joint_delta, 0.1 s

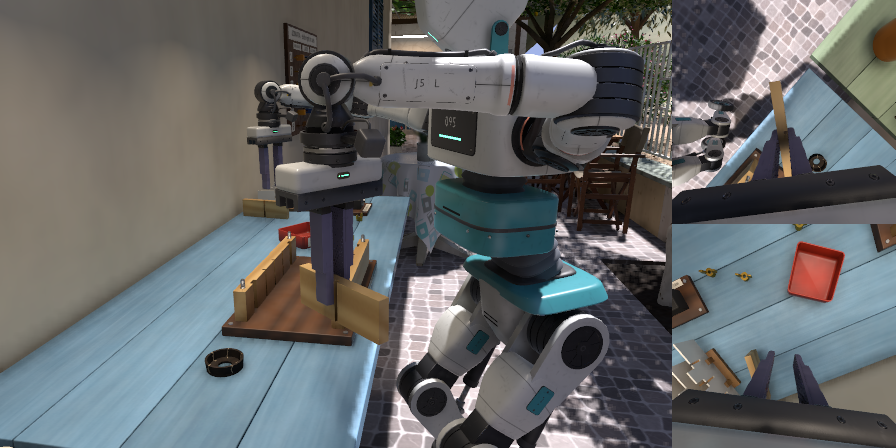R joints 109 68 -102 82 -83 97 -110, 473 -468 128, 0 0 -100, 83 55 0, 35. L joints 118 57 -114 80 105 -93 135, 504 404 150, -1 0 -100, 91 42 -1, 15. Torso joints 286. Base. Camera 642 985 403, -23 -94 -26, -97 24 -1

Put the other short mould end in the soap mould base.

R502502500505499502503500 L503506501507498501501485 B525499472
